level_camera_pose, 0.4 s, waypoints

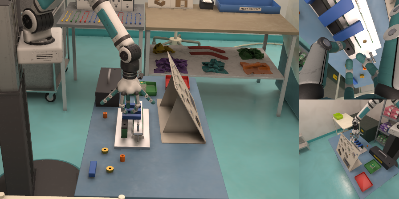R -55 851 1586, -1 100 0, 13 0 -99, 34, tips 0 -26 147, 109 -35 132, 14 20 146, -14 20 146, -111 -36 131. Base. Camera 1802, 2 45 89, 100 -4 0
R486713646499600500513500401034t500500500i500500500m500500500r500500500l500500500 B500500500

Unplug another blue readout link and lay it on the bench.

R489718654500600500502500400034i503499497r500499500l498499498
